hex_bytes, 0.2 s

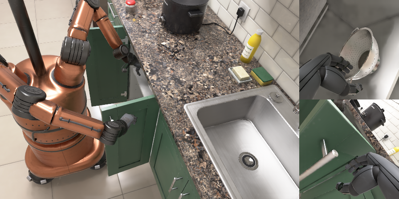R -19 931 611, 13 97 21, 43 -25 87, 36, tips 12 15 104, 17 63 105, 3 64 105, -10 64 102. L 57 1059 1082, 19 98 8, -98 19 -1, 37, tips 13 -14 104, 17 -64 105, 3 -64 105, -10 -65 102. Camera 1735, 7 77 64, 100 -9 0

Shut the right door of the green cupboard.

8008008008008008008CE8008008008008008008008008008008008008589857B981179F7E9874800800800800800800800800800800800800
